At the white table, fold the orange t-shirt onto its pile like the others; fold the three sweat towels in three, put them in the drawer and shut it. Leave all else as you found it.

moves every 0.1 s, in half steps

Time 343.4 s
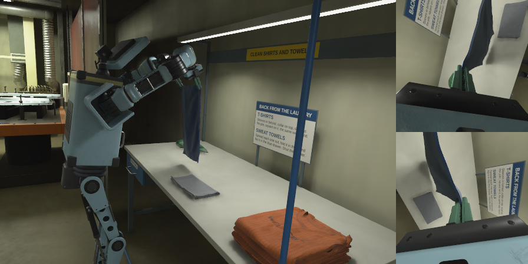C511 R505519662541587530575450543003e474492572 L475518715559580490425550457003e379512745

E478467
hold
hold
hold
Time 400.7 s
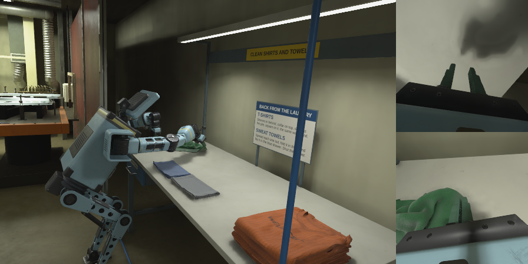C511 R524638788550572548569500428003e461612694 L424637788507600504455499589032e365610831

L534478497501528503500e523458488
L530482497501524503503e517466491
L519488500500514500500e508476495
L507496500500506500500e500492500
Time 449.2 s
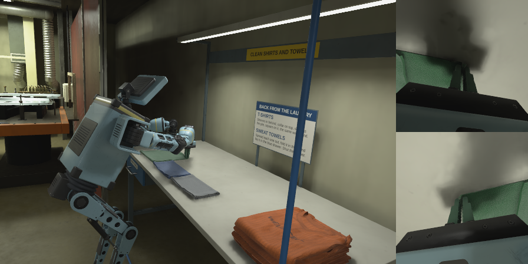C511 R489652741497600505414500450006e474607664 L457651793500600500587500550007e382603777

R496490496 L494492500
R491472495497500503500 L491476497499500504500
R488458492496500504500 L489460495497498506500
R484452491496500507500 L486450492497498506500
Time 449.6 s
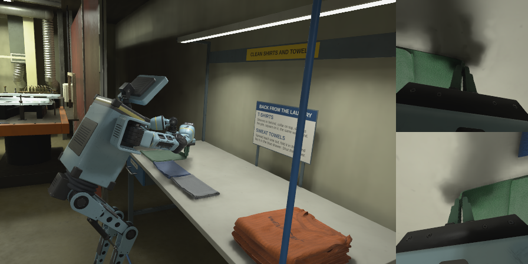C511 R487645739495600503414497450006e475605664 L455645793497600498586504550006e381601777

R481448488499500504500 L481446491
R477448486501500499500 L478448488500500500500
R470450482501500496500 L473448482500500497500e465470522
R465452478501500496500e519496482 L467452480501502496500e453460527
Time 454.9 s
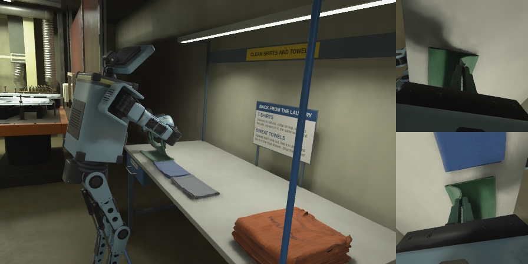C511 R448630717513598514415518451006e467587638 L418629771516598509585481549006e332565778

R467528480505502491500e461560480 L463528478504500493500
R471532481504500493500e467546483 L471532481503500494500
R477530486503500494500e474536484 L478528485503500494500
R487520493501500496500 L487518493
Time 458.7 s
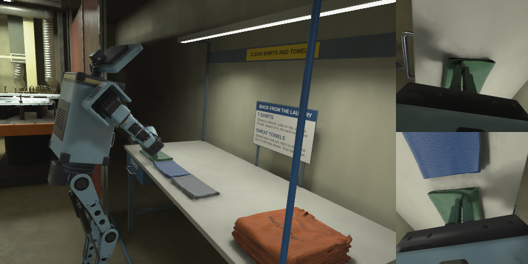C511 R436646710533591525421541455006e443599624 L405645764536591521579458546006e312572765

L499506499
hold
hold
hold
R497500497499500504508 L496498499499500504507
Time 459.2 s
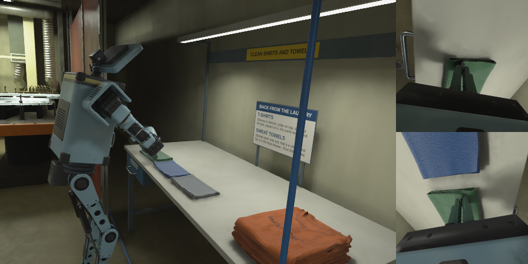C511 R436646710534591525421542455006e443599624 L405645764537591521578458546006e311573765

R493498496495500509517 L493498496495500511516
R491498495492500514500 L491498495492500514500
R489498495489500517507 L489498495489500517508
R486498492488500519500 L484498493489500520500
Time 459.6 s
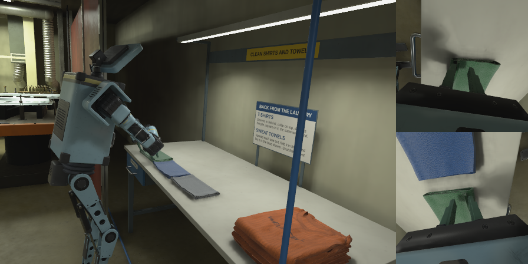C511 R434646709525595520418532453030e443599625 L403645763528595516582468548030e314572766

R484496491489500520505 L483498489489500520504
R481498488488500522500 L478500488489500520500
R477498486488500522503 L477498486489500520503
R476498485488500519500 L477498486489500520500
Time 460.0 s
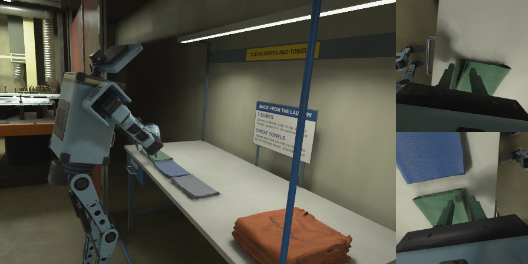C511 R430645707510599512414514451038e442599626 L399644760513599508586485549037e316571766

R476496485489500517500 L478494488489500517500
R480476489493500513500 L480478489492500512500
R484456491496500507500 L483456492496500507500
R490438493496500504500 L487440493496500507500
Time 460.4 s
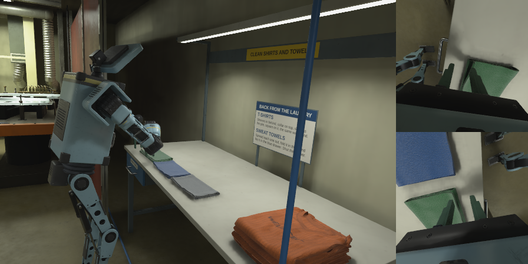C511 R425640704500600506413504450038e442598627 L394639758504600502587496550037e317568767

R491436495496500507500 L491436495496500507500
R496456496 L496456499497500506500
hold
R500500500
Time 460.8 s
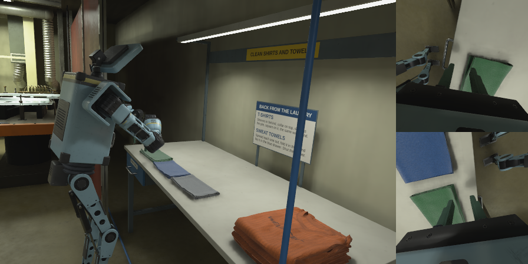C511 R424631703497600505413500450038e443596628 L393630757500600500587500550037e317565768

hold
hold
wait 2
L501500499
hold
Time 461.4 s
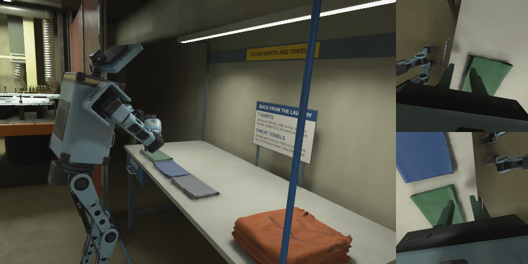C511 R424631703497600505413500450038e443596629 L393630757500600500587500550037e317565768

hold
hold
B497501500
B489505499
B476510498
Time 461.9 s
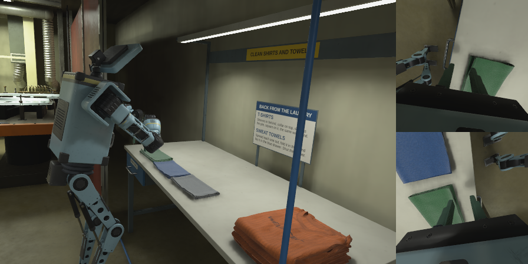C511 R422631703497600505413499451038e441596628 L391631756500600500587500550037e315565768

B463515497
B453520496
B446523495
B442524495
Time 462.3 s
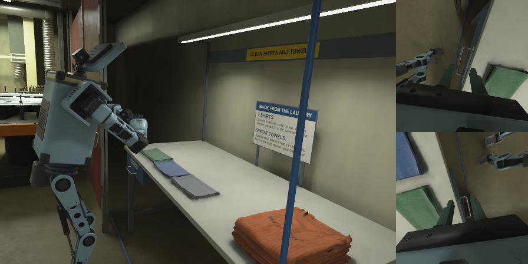C511 R400631696497600505412500452038e421596622 L371630750500600500587500549037e297565763

B442524495
B445524495
B451521495
B459517496
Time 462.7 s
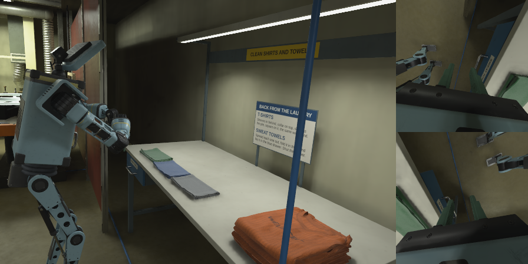C511 R377631689498600505412500453038e396596615 L347630743500600500588500547037e274565757

B469513497
B481508499
hold
hold
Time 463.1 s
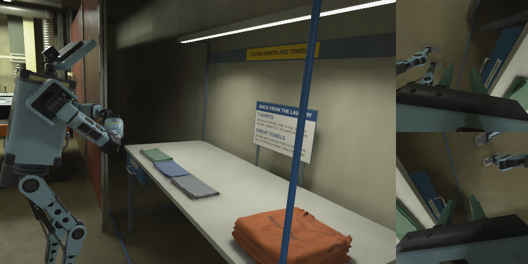C511 R369631687498600505412500453038e386596612 L341630742500600500588500547037e265565755

hold
hold
hold
hold
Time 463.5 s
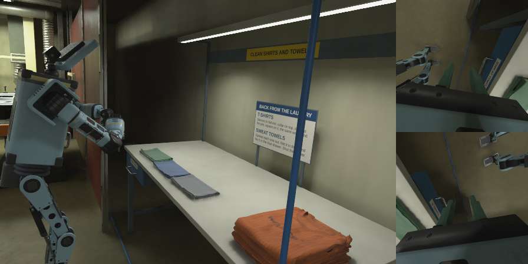C511 R370631687497600505412500453038e387596612 L341630742500600500588500547037e265565755

hold
hold
hold
hold
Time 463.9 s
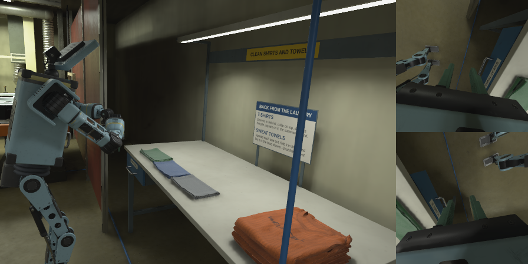C511 R370631687497600505412500453038e387596612 L341630742500600500588500547037e265565755

R500498500 L500502500
R501496501e504506504 L499514499499500501500e501510501
R501496501e509518508 L497526497e502524507
Re512532513 L497534497499500501500e502536510
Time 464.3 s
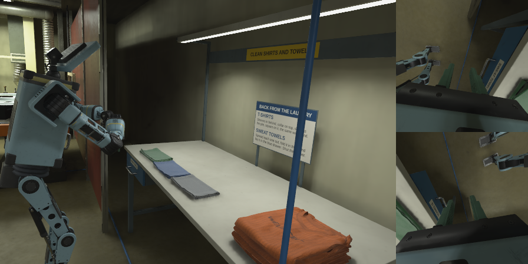C511 R370631687497600505412499453038e387598613 L341635741499600499588501547037e265568756

Re515536516 L500530500e502538513
R500496500e514536518 L501526501e501538511
R500498500e509532516 L501522501e499534510
R500500500e506524514 L503514503501500499500e499524507
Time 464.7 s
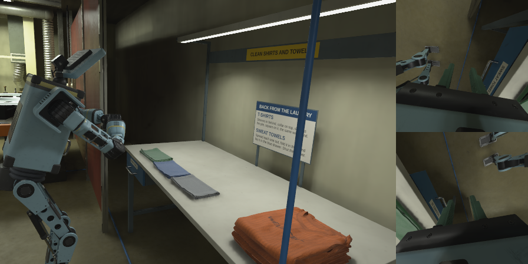C511 R370631687497600505412500453038e390606616 L341640741499600499588501547037e266576758

Re505514507 L503502503e499510504
L501498501501500499500
hold
hold
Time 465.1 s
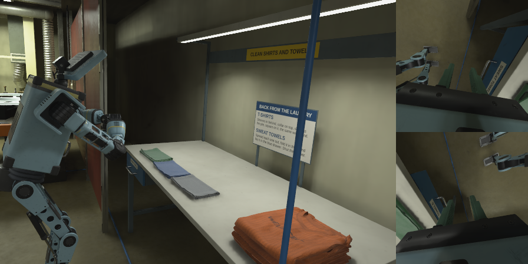C511 R370631687498600505412500453038e391607617 L341640742500600500588500547037e265577759

L500502500
hold
R501502499500496500500 L501502499
R504500498500488500500 L504506498500500497500
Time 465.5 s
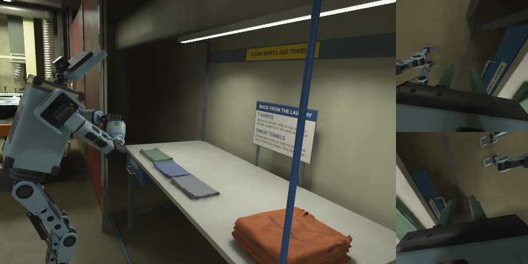C511 R371631687497600505413500451038e391607617 L342640742500600500588500547037e266577759

R507500498500482500500 L507508498500502494500
R508500500499478499500 L507510498500502494500
R508498499499478499500e521482497 L507510498501502493500
R507498498501478499500e525476496 L508510499501502493500
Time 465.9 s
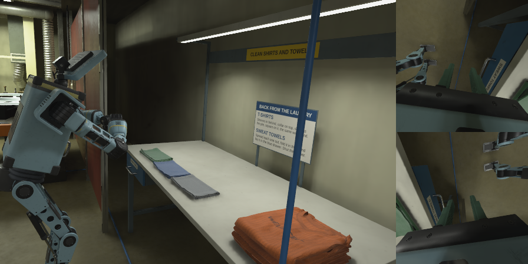C511 R372631687497600504421500438038e394605617 L343642741505600500589495546037e265578758

R510498498501476499500e529472494 L508510499499502492500
R510500498500474500500e527472497 L510510498498500493500
R510500498499474499500e524474497 L508512500500500494500
R510498498499472499500e525470499 L508510500501502493500
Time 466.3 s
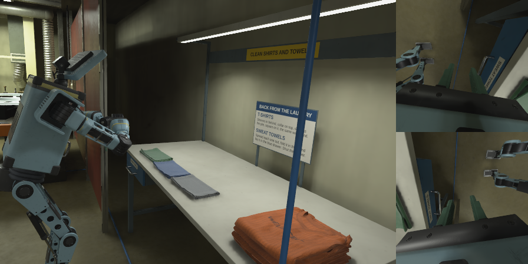C511 R374630686498600503435501424038e399599615 L345645741510599500589491545037e264579758

R510498498500472500500e524470497 L510512498500502492500
R513500498500472500500e522472496 L510512498499502492500
R511498499500470500503e518474498 L510512498501502490500
R511498499500468497500e518474498 L510512498501502490500
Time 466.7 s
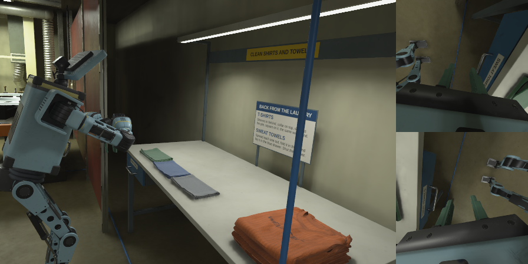C511 R377630686497600502453501412041e404593615 L347647741517599500589485544037e263580758

R511498499500468497500e520468499 L511512499499502492500
R511498499500468500500e518470498 L511512499499502492500
R514498499500468500500e514478496 L510512498499502492500
R514500499499468499500 L510514498501502490500
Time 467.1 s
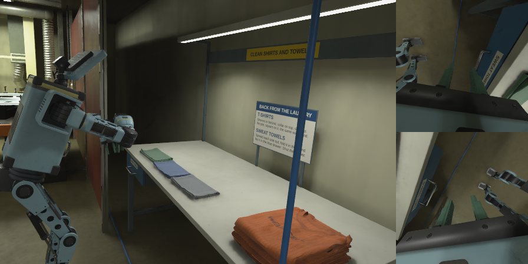C511 R380629686498600502476501403041e408587614 L350650740523597499588479543037e262581757

R514500499499468499500 L513514498499502489500
R514500499500466497500 L513514498499502489500
R514498499501466499500 L511512499501502490500
R513498501500466500500 L511512497501502490500
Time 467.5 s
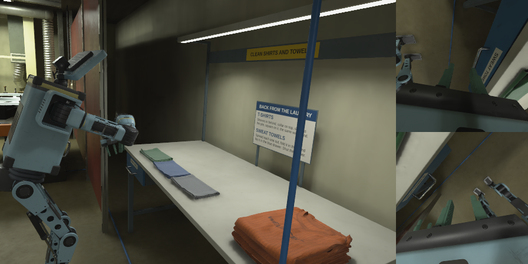C511 R383629686498600501501501400041e409584614 L352653740531595499587472541037e261583756

R516500500499466499500 L511514497498502490500
R516500500500464497500 L513514498498502490500
R516500500500464497500 L513512498499502489500
R516500500500464497500 L513514498501502490500
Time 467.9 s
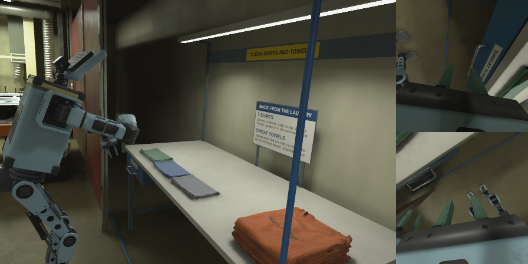C511 R386629686500600500527500404041e410582613 L355656740538592498585466540037e260585756

R516500500499464499500 L511514499501502490500
R514500502499464499500 L513512498499502489500
R514500502500464497500 L513514498499502489500
R516500500500466497500 L513514498501502490500
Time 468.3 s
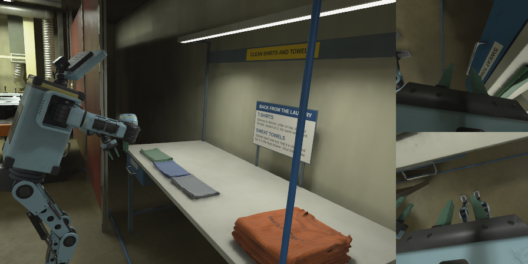C511 R389629686501600499552499415041e411580613 L358659739545589497583459539037e259587755

R517500502500466497500 L513512498501502490500
R516500503498464496500 L511512497499502489500
R516500503498464496500 L513514498499504489500
R514500502498466496500 L511514499499504489500
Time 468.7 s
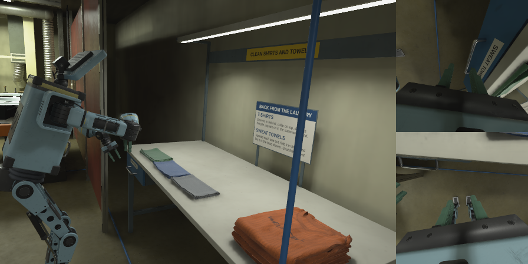C511 R393629686504600499572497431041e412577614 L360662739552585496580453537037e259589754

R517500502500466497503 L510512498501502490500
R516500503500466497500 L511512497501502490500
R516500503498466496500 L513512498498502490497
R516500503498466496500 L511512499500502492497
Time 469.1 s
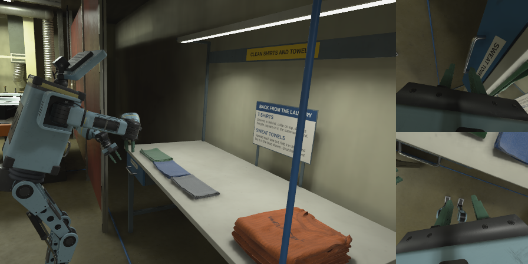C511 R396629687506600499588494452044e413575613 L363665739558581495577448536034e259591753

R516500503500466497500 L511512499501502490500
R516500503500468497500 L511512497501502490500
R516500503498468496500 L510512498500502492500
R514502505498470496500 L510510498500502492500
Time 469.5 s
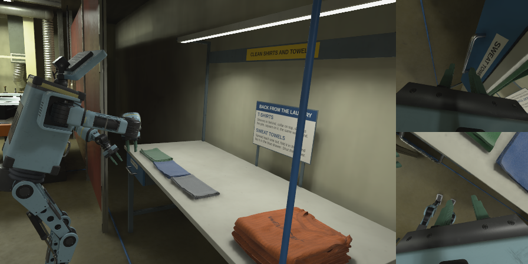C511 R400629688509600500596492475044e414573613 L365667738563577494574442535034e259593751

R513502503500470497500 L510510498499502492500
R513500503500470497500 L510512498499500492500
R516500503500472497500 L510510498499500492500
R514502505500472497500 L510510498500502492500
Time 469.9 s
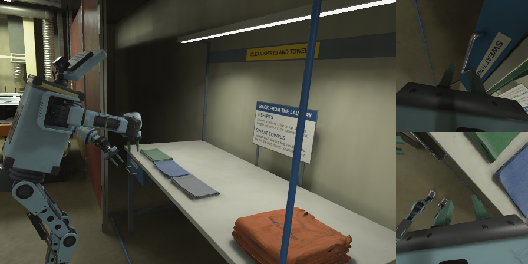C511 R402630688510599502599490496044e414572613 L367669738568573494570438534034e259596750

R514502505497472497500 L508510499501502490500
R513500503497474497500 L507510498499502492500
R510500504500476497500 L508510500501502493500
R510500504500476497500 L508508500501502493500
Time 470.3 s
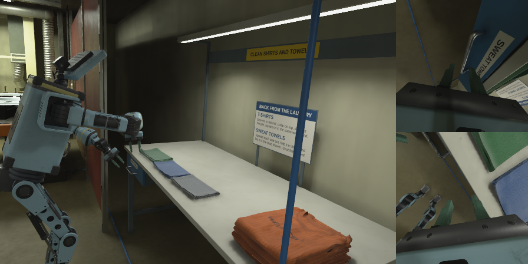C511 R405630689512599503598488516044e414571613 L369672737572569493567433533034e260598749

R512502505500476497500 L507508498500502494500
R512500505500476497500 L507508498500500494500
R511502502499478499500 L508508499498500493500
R510502504499480499500 L506508500500502494500
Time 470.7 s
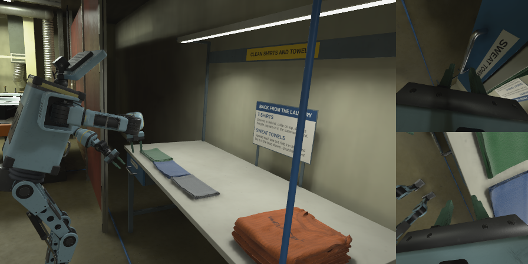C511 R408630690512599504594487533044e415570613 L370673737575565492564431533034e261600748

R507500504500486500500 L504504501501502496500
L501504499500500497500
hold
hold
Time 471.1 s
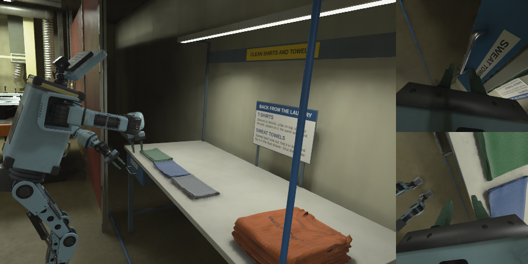C511 R408630690512599505592487537044e415570612 L371674737576564492563430533034e261600747

hold
L511508499
L523516499
L532522497
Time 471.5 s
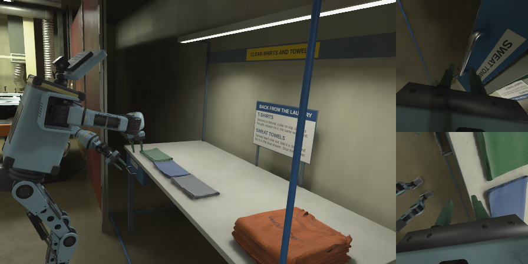C511 R408630690512599505592487537044e415570612 L373676737576564492563430533034e264601747

L534524501
L535526499
L534526498
L531524498
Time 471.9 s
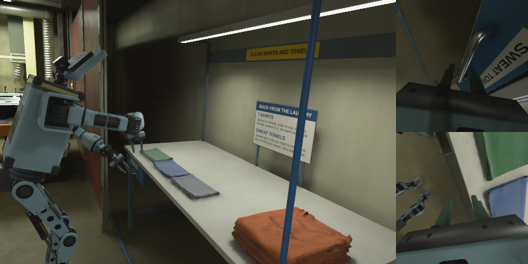C511 R408630690512599505592487537044e415570612 L381682736576564492563430533034e273604745

L527520500
L516510500
hold
hold
hold
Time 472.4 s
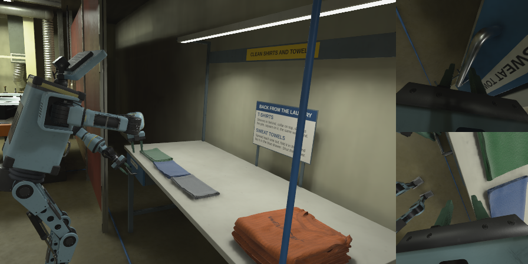C511 R408630690512599505592487537044e415570612 L384684736576564492563429533034e277605744

L501502501500500500488
L504502501500500500466
L504502501
hold
